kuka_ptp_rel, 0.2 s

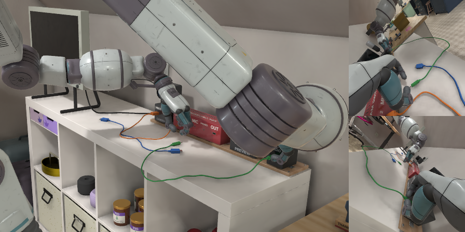R joints 32 47 -30 79 103 -57 -93, 656 -331 44, 28 20 -94, 16 95 25, 0, tips 25 44 134, 28 70 135, 9 56 79. L joints 42 24 -43 85 70 -68 -72, 641 18 40, 17 -7 -98, 15 99 -5, 13, tips 24 -35 133, 26 -82 135, 9 -55 93. Torso joints 545. Camera -396 -849 493, 73 63 -28, 66 -75 3

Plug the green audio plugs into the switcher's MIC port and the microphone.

R: PTP_REL {A1 0.07, A2 -0.06, A3 -0.02, A4 -0.16, A5 0.02, A6 -0.06, A7 -0.07}
R: GRIP(0.6)
R: SET_thumb({thumb_x 0.5, thumb_y 1.1, thumb_z -0.5})
L: PTP_REL {A1 -1.25, A2 -0.06, A3 -0.36, A4 0.00, A5 -0.58, A6 1.13, A7 -0.42}
L: GRIP(13.4)
